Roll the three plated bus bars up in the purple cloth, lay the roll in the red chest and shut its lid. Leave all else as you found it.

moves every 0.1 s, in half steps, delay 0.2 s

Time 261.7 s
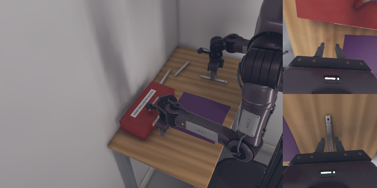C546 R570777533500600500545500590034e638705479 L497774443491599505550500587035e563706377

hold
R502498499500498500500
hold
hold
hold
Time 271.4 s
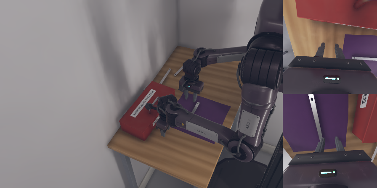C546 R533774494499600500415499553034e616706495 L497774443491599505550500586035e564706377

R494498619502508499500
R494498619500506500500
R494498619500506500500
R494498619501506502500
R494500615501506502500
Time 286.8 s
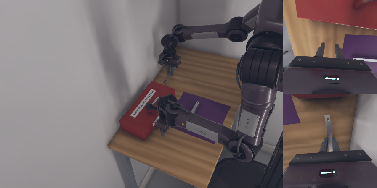C546 R514771536500600501413500549014e596696514 L497774443491599505550500586035e564706377

R553500383
R536502376 L500500500
R527500377 L500500500
R523500378
R522502384498502501500
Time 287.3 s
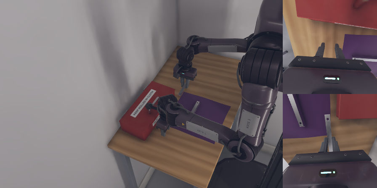C546 R529771505500600501413500549014e611705498 L497774443491599505550500586035e564706377

R520504394
R517506414
R512508439
R507504467
R503500489
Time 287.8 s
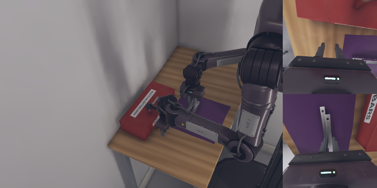C546 R534772479500600501413500550014e615706493 L497774443491599505550500586035e564706377

R501498497500500500500
hold
hold
hold
R503498501
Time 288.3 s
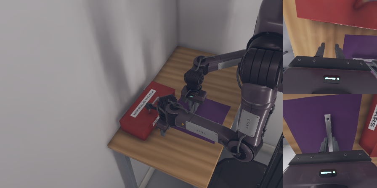C546 R534773474500600500413500550014e615706493 L497774443491599505550500586035e564706377

hold
R502500504
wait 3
R503502501
R502508499
R502512499
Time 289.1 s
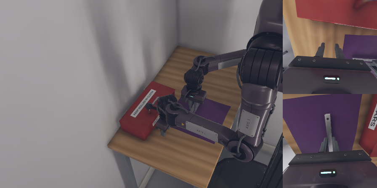C546 R534773475500600500413500550014e615706493 L497774443491599505550500586035e564706377

R500512500
R502508499498500501500
R502504499498500501514
hold
hold
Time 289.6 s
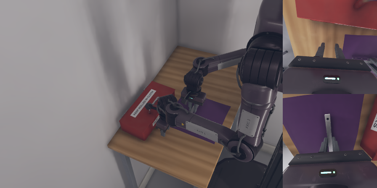C546 R534777475500600500413500550014e614705496 L497774443491599505550500586035e564706377

hold
hold
hold
hold
hold
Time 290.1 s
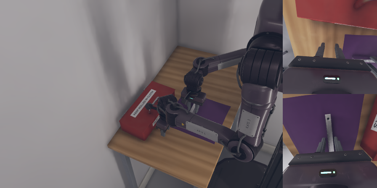C546 R534777475500600500413500550028e614705496 L497774443491599505550500586035e564706377

hold
hold
hold
R503490501 L502498512
R503478501500502500506 L504500529
